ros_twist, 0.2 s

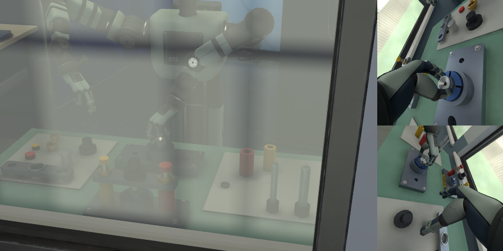R 450 -253 173, 0 0 -100, 59 80 0, 81, tips 13 -11 103, 20 89 104, 5 90 105, -8 34 55. L 452 -3 86, 2 -1 -100, -76 64 -2, 30, tips 13 -16 104, 20 -58 105, 5 -59 105, -9 -36 47. Base. Camera 1944 450 844, -88 -21 -42, -23 97 -1

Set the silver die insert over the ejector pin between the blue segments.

right_twist: {linear: {x: 0.000, y: 0.000, z: 0.000}, angular: {x: 0.00, y: 0.00, z: 0.00}}
right_gripper: {position: 0.081}
right_thumb: {thumb_x: 0.000, thumb_y: 0.000, thumb_z: 0.000}
right_index: {index_x: 0.000, index_y: 0.000, index_z: 0.000}
right_middle: {middle_x: 0.000, middle_y: 0.000, middle_z: 0.000}
right_ring: {ring_x: 0.000, ring_y: 0.000, ring_z: 0.000}
left_twist: {linear: {x: 0.002, y: 0.004, z: -0.018}, angular: {x: 0.00, y: 0.00, z: 0.00}}
left_gripper: {position: 0.015}
left_thumb: {thumb_x: 0.000, thumb_y: 0.000, thumb_z: 0.000}
left_index: {index_x: 0.000, index_y: 0.000, index_z: 0.000}
left_middle: {middle_x: 0.000, middle_y: 0.000, middle_z: 0.000}
left_ring: {ring_x: 0.000, ring_y: 0.000, ring_z: 0.000}
cmd_vel: {linear: {x: 0.000, y: 0.000}, angular: {z: 0.00}}
